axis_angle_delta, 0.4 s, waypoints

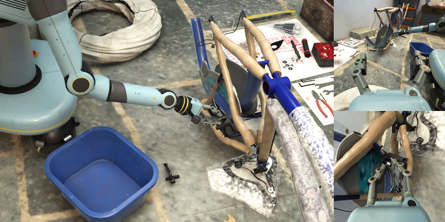R 700 -387 241, 87 -19 -46, -49 -24 -84, 10. L 470 355 403, 39 -92 -7, -92 -39 7, 104. Camera 96 -1492 1495, 24 67 -70, 96 -29 5

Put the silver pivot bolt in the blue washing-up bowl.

right position: -0.8 0.2 0.0; rotation: -0.26 -0.67 -0.69 1.1; gripper: 0.9
left position: 0.0 0.0 0.0
